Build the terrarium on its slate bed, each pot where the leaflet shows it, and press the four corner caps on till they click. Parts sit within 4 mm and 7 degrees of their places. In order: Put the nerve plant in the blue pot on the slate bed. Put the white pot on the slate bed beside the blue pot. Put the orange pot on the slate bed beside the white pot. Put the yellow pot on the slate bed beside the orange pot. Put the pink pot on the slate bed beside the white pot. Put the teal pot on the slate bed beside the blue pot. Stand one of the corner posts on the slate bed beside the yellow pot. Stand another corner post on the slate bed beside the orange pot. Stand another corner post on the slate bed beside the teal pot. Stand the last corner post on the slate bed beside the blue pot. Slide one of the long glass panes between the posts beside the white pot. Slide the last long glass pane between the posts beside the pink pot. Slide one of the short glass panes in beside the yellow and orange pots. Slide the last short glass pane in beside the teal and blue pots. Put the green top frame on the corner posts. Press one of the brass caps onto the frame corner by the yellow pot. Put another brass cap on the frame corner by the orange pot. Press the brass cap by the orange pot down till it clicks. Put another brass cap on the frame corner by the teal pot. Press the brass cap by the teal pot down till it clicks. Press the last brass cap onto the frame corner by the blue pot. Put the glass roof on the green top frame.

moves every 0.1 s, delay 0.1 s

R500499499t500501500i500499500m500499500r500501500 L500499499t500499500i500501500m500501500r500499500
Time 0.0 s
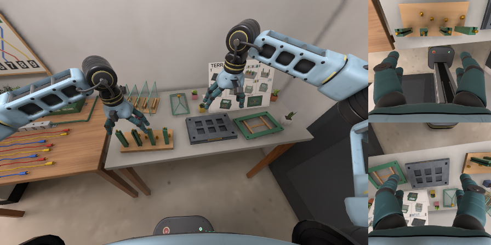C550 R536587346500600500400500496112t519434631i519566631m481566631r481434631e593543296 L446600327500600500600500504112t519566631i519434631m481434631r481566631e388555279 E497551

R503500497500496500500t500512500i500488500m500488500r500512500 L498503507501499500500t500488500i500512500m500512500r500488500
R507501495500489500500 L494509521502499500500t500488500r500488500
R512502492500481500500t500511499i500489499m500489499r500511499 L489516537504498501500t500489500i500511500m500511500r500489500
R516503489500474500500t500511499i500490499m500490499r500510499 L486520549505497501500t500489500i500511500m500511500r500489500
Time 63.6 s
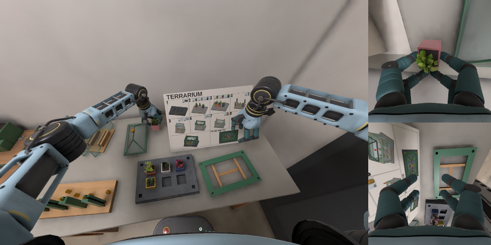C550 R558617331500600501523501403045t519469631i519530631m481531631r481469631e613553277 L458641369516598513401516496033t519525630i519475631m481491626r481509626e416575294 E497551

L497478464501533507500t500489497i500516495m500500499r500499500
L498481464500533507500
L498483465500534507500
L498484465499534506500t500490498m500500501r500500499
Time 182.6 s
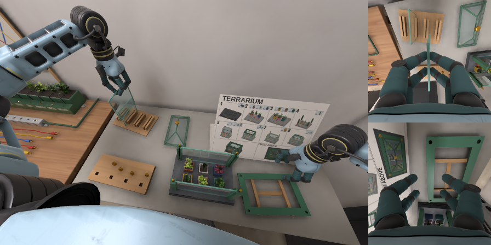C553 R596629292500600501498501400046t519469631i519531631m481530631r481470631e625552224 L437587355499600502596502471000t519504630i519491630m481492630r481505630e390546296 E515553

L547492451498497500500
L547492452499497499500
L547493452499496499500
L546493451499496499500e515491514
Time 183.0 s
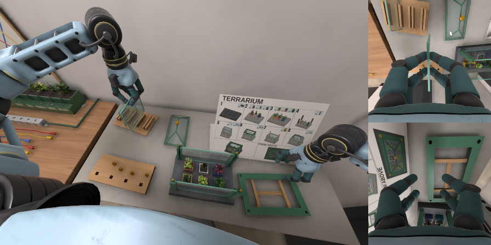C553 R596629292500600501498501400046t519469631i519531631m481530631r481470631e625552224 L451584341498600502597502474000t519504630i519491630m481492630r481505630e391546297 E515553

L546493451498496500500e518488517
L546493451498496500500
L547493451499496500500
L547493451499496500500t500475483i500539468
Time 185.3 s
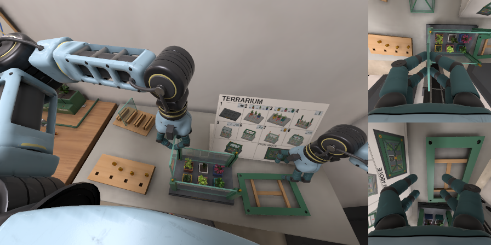C553 R596629292500600501498501400046t519469631i519531631m481530631r481470631e625552224 L492587299498600501599502486000t519504630i519491630m481492630r481505630e418538315 E515553

L499503499500501500500
L499507498
L499510498
L499510499500501500500
L499508499
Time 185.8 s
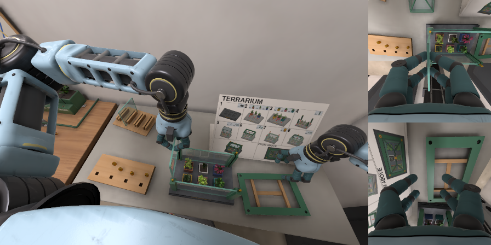C553 R596629292500600501498501400046t519469631i519531631m481530631r481470631e625552224 L492589299498600500599502485000t519504630i519491630m481492630r481505630e418539315 E515553

hold
hold
L499500499
Lt500476484m500539467
hold
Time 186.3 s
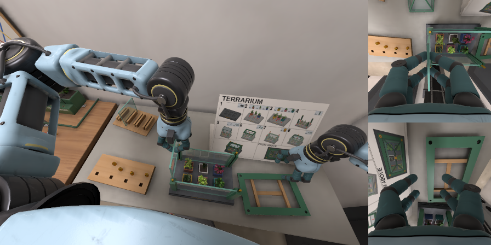C553 R596629292500600501498501400046t519469631i519531631m481530631r481470631e625552224 L492592299498600500599502484000t519504630i519491630m481492630r481505630e419540315 E515553

L498500499
hold
L499500499
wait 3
L499502499501500500500
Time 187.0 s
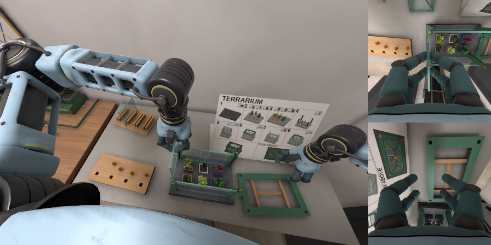C553 R596629292500600501498501400046t519469631i519531631m481530631r481470631e625552224 L492592299498600500599502484000t519504630i519491630m481492630r481505630e418540315 E515553

L500505499
L500507499
L500507499
L499505499
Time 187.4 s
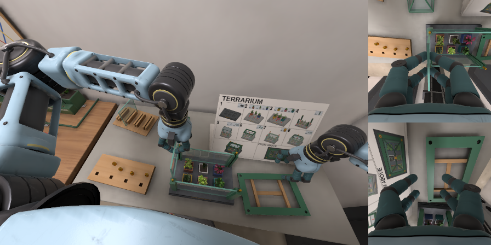C553 R596629292500600501498501400046t519469631i519531631m481530631r481470631e625552224 L492594299498600501599503484000t519504630i519491630m481492630r481505630e419541316 E515553

hold
L499501499
hold
L499500499
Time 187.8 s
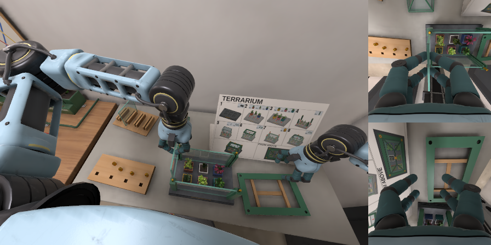C553 R596629292500600501498501400046t519469631i519531631m481530631r481470631e625552224 L492595299498600501599503484000t519504630i519491630m481492630r481505630e419541316 E515553

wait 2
L499507499
L498516499
L498526499
L498533500500500499500
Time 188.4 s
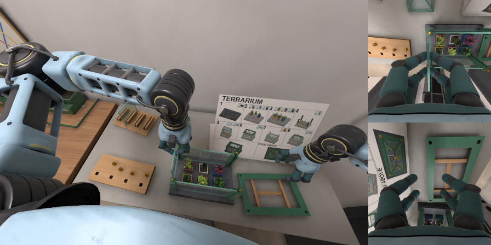C553 R596629292500600501498501400046t519469631i519531631m481530631r481470631e625552224 L492598299498600501599503484000t519504630i519491630m481492630r481505630e419543316 E515553

L499538500
L499540499
L499539499e503516502
L499537499e502513501
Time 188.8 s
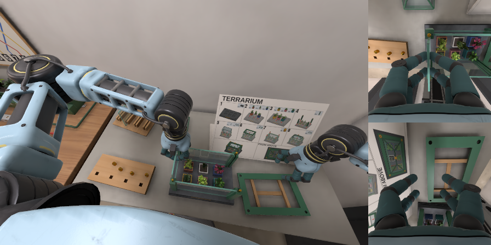C553 R596629292500600501498501400046t519469631i519531631m481530631r481470631e625552224 L492609299498600501599502484000t519504630i519491630m481492630r481505630e419549317 E515553

L499528499
L499519499
L499512499
L499509499
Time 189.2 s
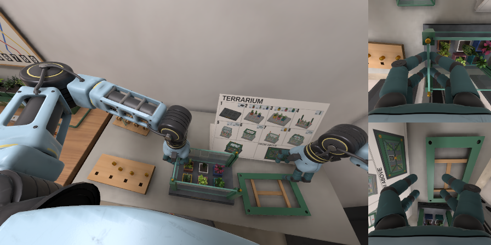C553 R596629292500600501498501400046t519469631i519531631m481530631r481470631e625552224 L492621299498600501599502484000t519504630i519491630m481492630r481505630e420552317 E515553

L499505499
hold
hold
Lt500482489i500532477m500532477r500469477
Lt500493497i500512494m500512494r500488494
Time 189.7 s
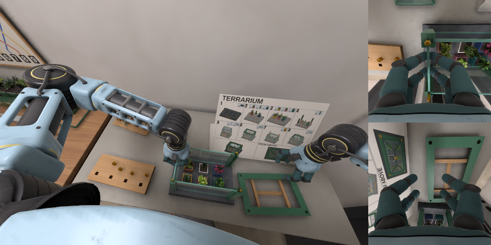C553 R596629292500600501498501400046t519469631i519531631m481530631r481470631e625552224 L492623299498600501599502484000t519504630i519491630m481492630r481505630e420554317 E515553

Lt500501500i500499500m500499500r500501500
Lt500503500i500497500m500497500r500503500
Lt500505500i500495500m500496500r500505500
Lt500513500i500488500m500488500r500514500
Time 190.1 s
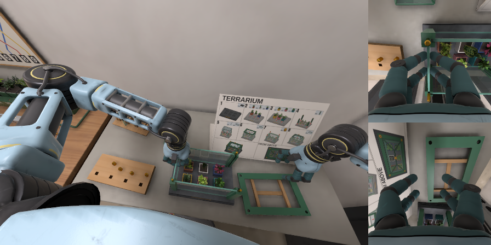C553 R596629292500600501498501400046t519469631i519531631m481530631r481470631e625552224 L492623299498600501599502484001t519506630i519489631m481490631r481507631e420554317 E515553

Li500490500
Li500495500m500494500r500508500
hold
hold
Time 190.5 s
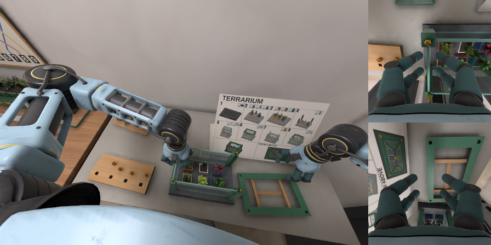C553 R596629292500600501498501400046t519469631i519531631m481530631r481470631e625552224 L492623299498600501599502484024t519519630i519479631m481479631r481520631e420554317 E515553

L499498499
L499487499
L498474500
L495461504t500500501
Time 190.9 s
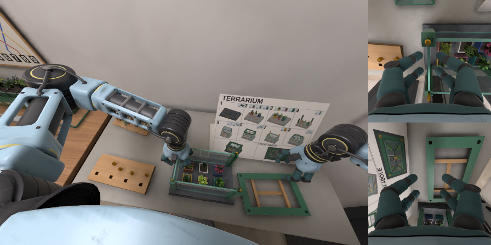C553 R596629292500600501498501400046t519469631i519531631m481530631r481470631e625552224 L492622299498600501599502484024t519520630i519480631m481479631r481520631e420553317 E515553

L489456511500501500500
L478460523500502500500
L467470535500503500500
L459483544500504500500
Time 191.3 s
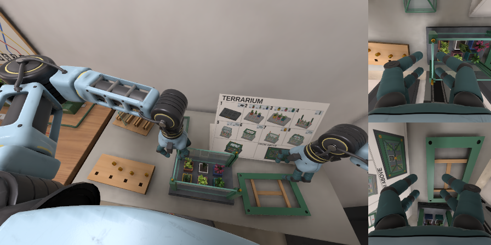C553 R596629292500600501498501400046t519469631i519531631m481530631r481470631e625552224 L489608303499600501599501483024t519520631i519480631m481479631r481520631e414547315 E515553

L456493548500504500500
L455499549500504501500
L455502549500504501500e472503478
L455503549500504501500e477500480
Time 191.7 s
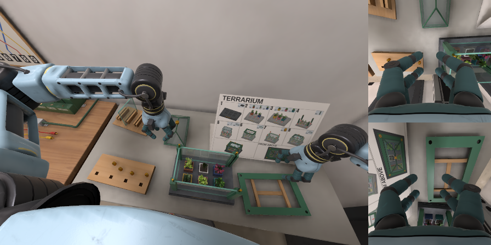C553 R596629292500600501498501400046t519469631i519531631m481530631r481470631e625552224 L475604319500600501598501478024t519520631i519480631m481479631r481520631e400547306 E515553

L454504549500504500500
L454504549501504500500
L454503550501504500500
L455503550501504501500
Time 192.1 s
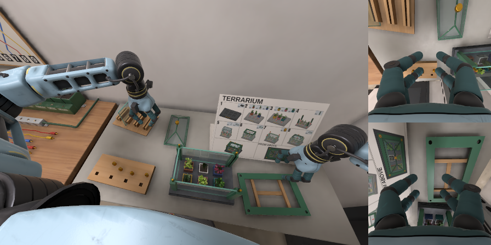C553 R596629292500600501498501400046t519469631i519531631m481530631r481470631e625552224 L460605336500600500596500474024t519520631i519480631m481479631r481520631e393548299 E515553

L455504550501504501500
L455504549501504501500
L455504549501504500500
L454504549501503500500
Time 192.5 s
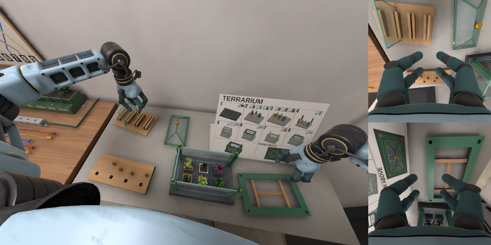C553 R596629292500600501498501400046t519469631i519531631m481530631r481470631e625552224 L445607354500600500595500469024t519520631i519480631m481479631r481520631e392549298 E515553

L455505549501503501500
L456510547501504501500
L459516544501504501500
L469522532
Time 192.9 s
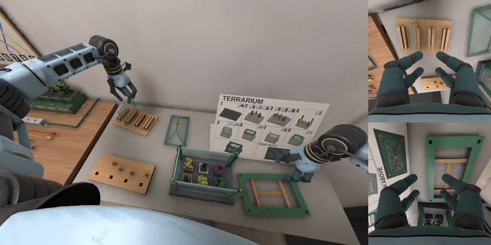C553 R596629292500600501498501400046t519469631i519531631m481530631r481470631e625552224 L430608371501600499594499465024t519520631i519480631m481479631r481520631e396550302 E515553

L481524519e513505511
L492518507
L497510502
hold
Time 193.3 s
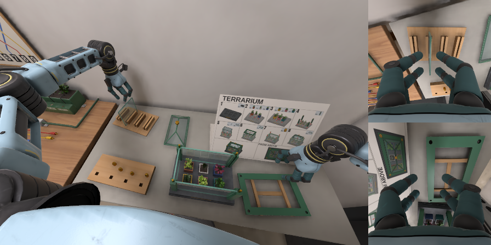C553 R596629292500600501498501400046t519469631i519531631m481530631r481470631e625552223 L421616380500600499593499463024t519520631i519480631m481479631r481520631e401552306 E515553

L499501499
L499501499
hold
hold
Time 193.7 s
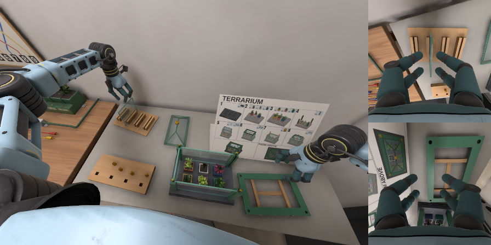C553 R596629292500600501498501400046t519469631i519531631m481530631r481470631e625552224 L421617380500600500593500463024t519520631i519480631m481479631r481520631e401552306 E515553

hold
hold
hold
L501499499
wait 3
L501508499500501500500
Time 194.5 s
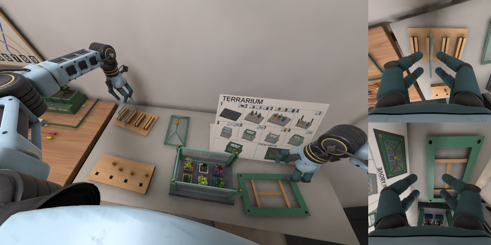C553 R596629292500600501498501400046t519469631i519531631m481530631r481470631e625552224 L421617380500600500593500463024t519520631i519480631m481479631r481520631e401552306 E515553

L501517499
L501525499
L500526499
L500521499
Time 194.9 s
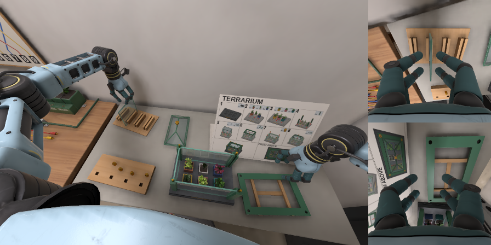C553 R596629292500600501498501400046t519469631i519531631m481530631r481470631e625552224 L422622380500600500593500462024t519520631i519480631m481479631r481520631e402554307 E515553

L500515498
hold
L500503498
L500500499
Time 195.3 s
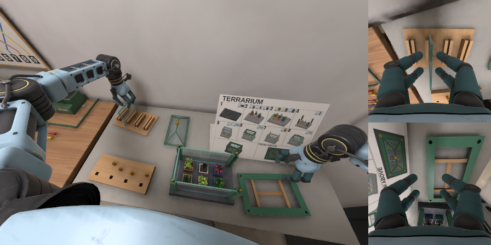C553 R596629292500600501498501400046t519469631i519531631m481530631r481470631e625552224 L422628380500600500593500462024t519520631i519480631m481479631r481520631e402556307 E515553

hold
hold
Lt500494499i500504500m500504500r500495500
Lt500494499
Lt500495500m500504500
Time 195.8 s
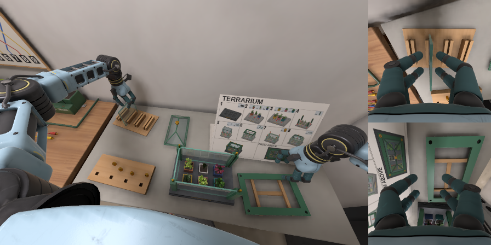C553 R596629292500600501498501400046t519469631i519531631m481530631r481470631e625552224 L422629380500600500593500462022t519519631i519480631m481480631r481519631e402557307 E515553

Lt500496500i500504500m500504500r500495500
Lt500496500m500504500
Lt500496500i500504500m500504500r500496500
Lt500496500i500504500m500504500r500495500
